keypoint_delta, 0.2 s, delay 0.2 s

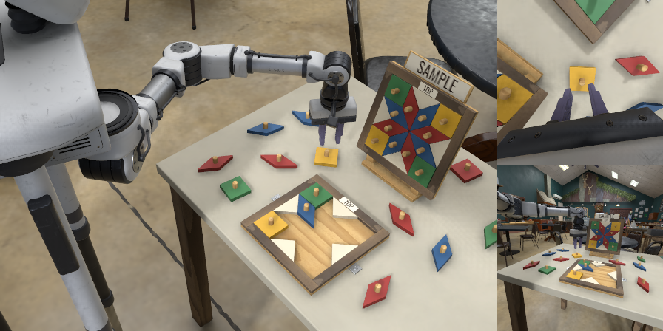R 191 1050 1123, 1 100 0, -100 1 -9, 30. Base. Camera 1921, -1 71 70, 100 2 0

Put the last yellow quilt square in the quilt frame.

R500500500 B510468526
